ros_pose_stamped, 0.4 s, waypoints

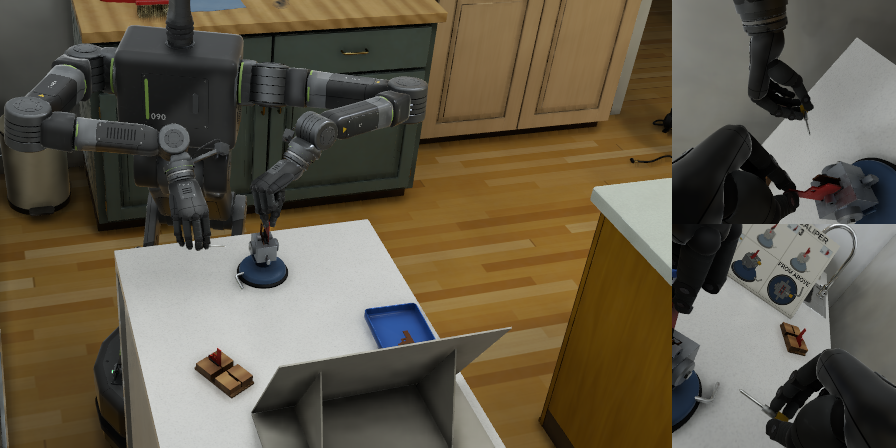R 434 117 105, 13 15 -98, 92 34 18, 7, tips 16 35 125, 21 56 126, 4 57 125, -12 51 122, -28 53 110. L 400 256 149, 35 6 -94, -46 88 -12, 0, tips 15 -39 124, 17 -51 125, 6 -44 64, -10 -41 57, -22 -42 52. Base. Camera 2086 356 1339, -82 2 -57, -3 100 8
right_pose: {position: {x: 0.4341, y: 0.1172, z: 0.1046}, orientation: {x: 0.565, y: 0.818, z: 0.101, w: 0.012}}
right_gripper: {position: 0.0067}
right_thumb: {thumb_x: 0.0162, thumb_y: 0.0347, thumb_z: 0.1250}
right_index: {index_x: 0.0213, index_y: 0.0562, index_z: 0.1257}
right_middle: {middle_x: 0.0040, middle_y: 0.0567, middle_z: 0.1251}
right_ring: {ring_x: -0.0125, ring_y: 0.0511, ring_z: 0.1219}
right_little: {little_x: -0.0279, little_y: 0.0532, little_z: 0.1096}
left_pose: {position: {x: 0.4001, y: 0.2560, z: 0.1493}, orientation: {x: -0.244, y: 0.953, z: -0.015, w: 0.178}}
left_gripper: {position: 0.0000}
left_thumb: {thumb_x: 0.0148, thumb_y: -0.0388, thumb_z: 0.1244}
left_index: {index_x: 0.0167, index_y: -0.0509, index_z: 0.1255}
left_middle: {middle_x: 0.0063, middle_y: -0.0442, middle_z: 0.0642}
left_ring: {ring_x: -0.0096, ring_y: -0.0415, ring_z: 0.0574}
left_little: {little_x: -0.0219, little_y: -0.0415, little_z: 0.0520}
base: {forward: 0.0000, left: 0.0000, turn_left: 0.000}

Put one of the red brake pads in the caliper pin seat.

right_pose: {position: {x: 0.4344, y: 0.1174, z: 0.1044}, orientation: {x: 0.565, y: 0.819, z: 0.101, w: 0.012}}
right_gripper: {position: 0.0000}
right_thumb: {thumb_x: 0.0161, thumb_y: 0.0418, thumb_z: 0.1229}
right_index: {index_x: 0.0209, index_y: 0.0531, index_z: 0.1241}
right_middle: {middle_x: 0.0045, middle_y: 0.0520, middle_z: 0.1230}
right_ring: {ring_x: -0.0125, ring_y: 0.0510, ring_z: 0.1219}
right_little: {little_x: -0.0279, little_y: 0.0531, little_z: 0.1096}
left_pose: {position: {x: 0.4014, y: 0.2562, z: 0.1468}, orientation: {x: -0.244, y: 0.953, z: -0.015, w: 0.178}}
left_thumb: {thumb_x: 0.0162, thumb_y: -0.0468, thumb_z: 0.1220}
left_index: {index_x: 0.0175, index_y: -0.0440, index_z: 0.1234}
left_middle: {middle_x: 0.0063, middle_y: -0.0437, middle_z: 0.0644}
left_ring: {ring_x: -0.0101, ring_y: -0.0420, ring_z: 0.0573}
left_little: {little_x: -0.0215, little_y: -0.0411, little_z: 0.0522}
base: {forward: 0.0001, left: -0.0001, turn_left: -0.001}
